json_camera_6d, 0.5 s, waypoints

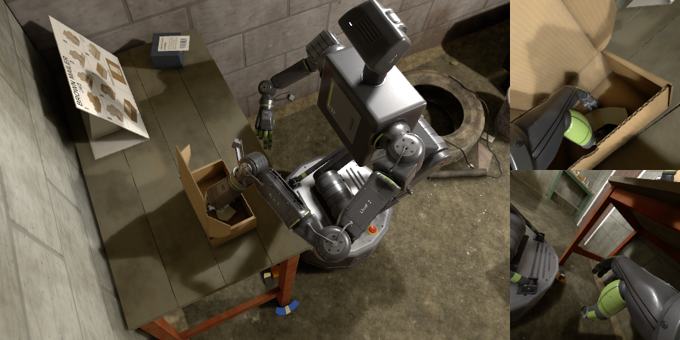R 57 -126 1797, -1 78 63, -8 63 -77, 70, tips 15 4 124, 24 89 125, 6 89 126, -10 40 66, -21 39 59. L -103 102 1296, 3 49 87, 95 -29 13, 46, tips 15 -15 125, 24 -74 126, 7 -78 126, -11 -43 56, -22 -42 51. Base. Camera 1995, -2 -49 -87
{"right": {"position": [0.057, -0.126, 1.797], "rotation": [0.997, 0.059, -0.055, -0.080, 0.627, -0.775], "gripper": 0.070, "thumb": [0.015, 0.004, 0.124], "index": [0.024, 0.089, 0.125], "middle": [0.006, 0.089, 0.126], "ring": [-0.010, 0.040, 0.066], "little": [-0.021, 0.039, 0.059]}, "left": {"position": [-0.103, 0.102, 1.296], "rotation": [-0.312, -0.821, 0.478, 0.950, -0.285, 0.130], "gripper": 0.046, "thumb": [0.015, -0.015, 0.125], "index": [0.024, -0.074, 0.126], "middle": [0.007, -0.078, 0.126], "ring": [-0.011, -0.043, 0.056], "little": [-0.022, -0.042, 0.051]}, "base": [0.000, 0.000, 0.000]}

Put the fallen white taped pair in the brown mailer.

{"right": {"position": [0.057, -0.126, 1.797], "rotation": [0.997, 0.059, -0.054, -0.079, 0.628, -0.774], "gripper": 0.070, "thumb": [0.015, 0.005, 0.125], "index": [0.024, 0.089, 0.125], "middle": [0.006, 0.089, 0.125], "ring": [-0.010, 0.040, 0.065], "little": [-0.021, 0.039, 0.059]}, "left": {"position": [-0.103, 0.103, 1.297], "rotation": [-0.312, -0.821, 0.478, 0.949, -0.287, 0.128], "gripper": 0.056, "thumb": [0.015, -0.014, 0.124], "index": [0.024, -0.084, 0.125], "middle": [0.007, -0.086, 0.125], "ring": [-0.010, -0.041, 0.064], "little": [-0.021, -0.039, 0.058]}, "base": [0.000, 0.000, 0.000]}
